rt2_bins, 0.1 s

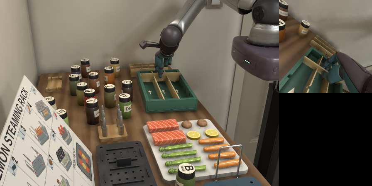R 395 -218 919, -1 -6 -100, 0 -100 6, 0, tips 15 38 124, 24 52 125, 7 52 125, -10 42 56, -22 42 51. Base. Camera 632 997 1408, -11 -90 -43, -99 12 1

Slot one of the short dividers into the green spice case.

0 128 128 126 128 128 128 255 128 128 128 128 128 128 128 128 128 128 128 128 128 128 128 128 128 128
